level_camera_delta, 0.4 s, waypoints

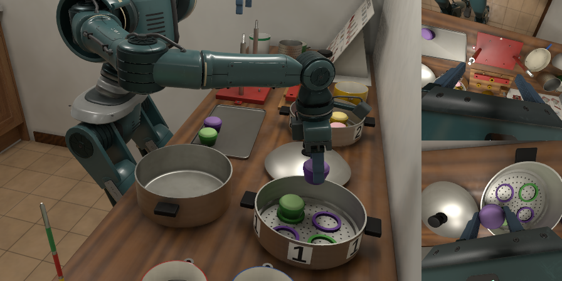R 217 445 676, 16 99 -2, -13 0 -99, 51. L 109 254 1336, 0 100 0, 32 0 95, 110. Base. Camera 552, 0 49 87, 100 0 0

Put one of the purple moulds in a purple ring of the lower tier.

R521503452499500499498 L500500500 B500500500
